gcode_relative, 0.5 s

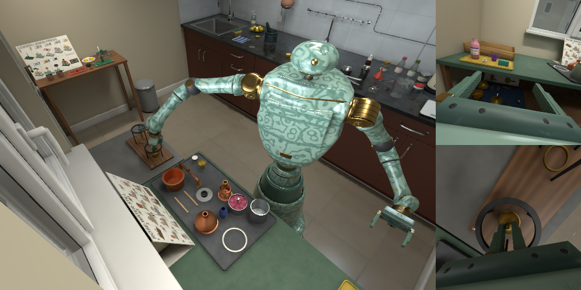R 321 -733 61, 10 -19 -98, -88 -47 0, 15. L 289 498 86, 95 -31 -7, -31 -95 -5, 110. Base. Camera 1023 107 1058, -63 -36 -69, -48 88 -2

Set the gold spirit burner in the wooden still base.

T1 G91 G1 X0.0 Y0.0 Z0.0 A0.0 B0.0 C0.0 S30.2
